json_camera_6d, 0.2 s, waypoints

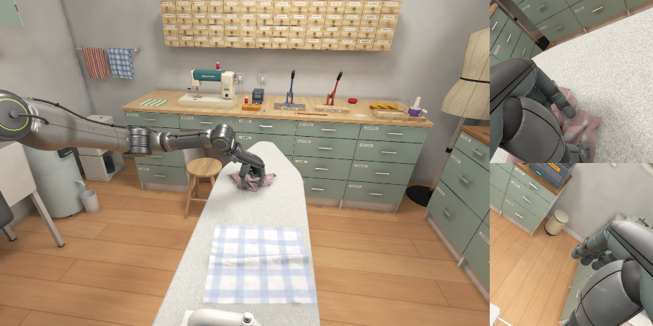R 52 -187 135, -1 88 48, 99 8 -11, 114, tips 18 -13 147, 25 124 148, 5 125 149, -15 125 145, -33 123 122. L 31 89 1022, -1 88 48, -94 16 -30, 22, tips 18 -29 148, 18 -86 150, 7 -52 88, -11 -48 78, -25 -46 71. Camera 1469, 1 -88 -48
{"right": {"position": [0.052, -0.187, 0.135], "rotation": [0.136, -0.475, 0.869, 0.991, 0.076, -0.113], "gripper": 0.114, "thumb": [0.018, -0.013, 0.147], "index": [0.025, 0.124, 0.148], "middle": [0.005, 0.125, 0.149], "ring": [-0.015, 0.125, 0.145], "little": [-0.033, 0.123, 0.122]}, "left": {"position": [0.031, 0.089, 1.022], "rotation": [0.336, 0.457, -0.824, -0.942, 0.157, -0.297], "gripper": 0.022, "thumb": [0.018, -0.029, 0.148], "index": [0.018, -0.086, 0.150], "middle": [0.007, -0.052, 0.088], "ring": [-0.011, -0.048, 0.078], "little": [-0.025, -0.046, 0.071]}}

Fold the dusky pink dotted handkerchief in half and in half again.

{"right": {"position": [0.053, -0.187, 0.136], "rotation": [0.136, -0.476, 0.869, 0.991, 0.075, -0.114], "gripper": 0.114, "thumb": [0.018, -0.013, 0.147], "index": [0.025, 0.124, 0.148], "middle": [0.005, 0.125, 0.149], "ring": [-0.015, 0.125, 0.145], "little": [-0.033, 0.123, 0.122]}, "left": {"position": [0.029, 0.092, 1.024], "rotation": [0.339, 0.457, -0.823, -0.941, 0.152, -0.303], "gripper": 0.014, "thumb": [0.018, -0.034, 0.148], "index": [0.018, -0.077, 0.149], "middle": [0.007, -0.052, 0.088], "ring": [-0.011, -0.048, 0.078], "little": [-0.025, -0.046, 0.071]}}
